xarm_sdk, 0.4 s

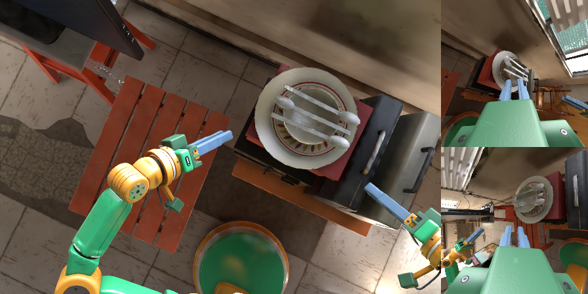R 437 -31 1091, 31 70 -64, -14 -64 -76, 13. L 413 282 1064, 66 -46 -59, 23 -63 74, 13. Camera 343 249 1879, 6 3 -100, 43 -90 -1
right.set_servo_cartesian([437.2, -31.0, 1090.9, -130.3, -6.1, -19.2])
right.set_gripper_position(139)
left.set_servo_cartesian([412.9, 282.3, 1064.2, 128.7, -18.2, 41.0])
left.set_gripper_position(139)

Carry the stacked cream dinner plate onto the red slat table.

right.set_servo_cartesian([479.9, -45.1, 1090.6, -116.8, -4.8, -25.0])
left.set_servo_cartesian([474.0, 273.8, 1076.0, 113.1, -16.7, 54.4])
